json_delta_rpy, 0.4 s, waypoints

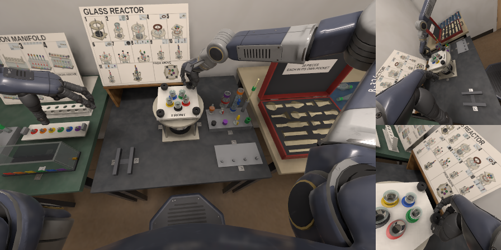R 584 -57 172, 0 0 -100, 81 59 0, 9, tips 16 29 123, 25 71 126, 6 35 110, -10 42 56, -22 41 51. L 369 295 294, 0 0 -100, -44 90 0, 96, tips 15 11 123, 24 -105 124, 6 -105 125, -10 -40 66, -22 -39 59. Base. Camera 101 -6 608, 54 -4 -84, -8 -100 0

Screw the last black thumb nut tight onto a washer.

{"right": {"position": {"x": -0.2, "y": 3.2, "z": -1.6}, "rotation": {"roll": 0.3, "pitch": 0.0, "yaw": 0.1}, "grip": 0.47, "thumb": {"thumb_x": -0.7, "thumb_y": -10.6, "thumb_z": -0.1}, "index": {"index_x": -1.3, "index_y": 6.4, "index_z": -0.9}, "middle": {"middle_x": 1.4, "middle_y": 50.5, "middle_z": 13.9}, "ring": {"ring_x": 0.0, "ring_y": -1.0, "ring_z": 6.0}, "little": {"little_x": 1.2, "little_y": -2.5, "little_z": 5.4}}, "left": {"position": {"x": -0.3, "y": -0.3, "z": 0.2}, "thumb": {"thumb_x": -0.4, "thumb_y": 0.0, "thumb_z": 0.1}, "index": {"index_x": -0.1, "index_y": -0.2, "index_z": 0.5}, "middle": {"middle_x": 0.4, "middle_y": 0.0, "middle_z": 0.0}, "ring": {"ring_x": -0.2, "ring_y": -0.2, "ring_z": -0.6}, "little": {"little_x": 0.4, "little_y": 0.2, "little_z": 0.0}}, "base": {"forward": 0.0, "left": 0.1, "turn_left": 0.0}}
